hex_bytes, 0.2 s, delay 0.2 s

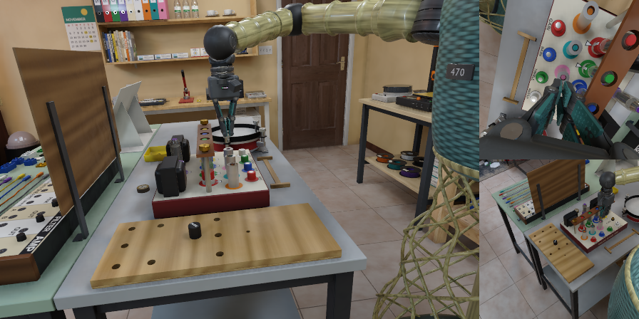R -48 196 830, 0 100 0, -98 0 -19, 5. Base. Camera 361, -2 33 94, 100 6 0

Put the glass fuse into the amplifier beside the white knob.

61C8018697F88198DBFFF800800800
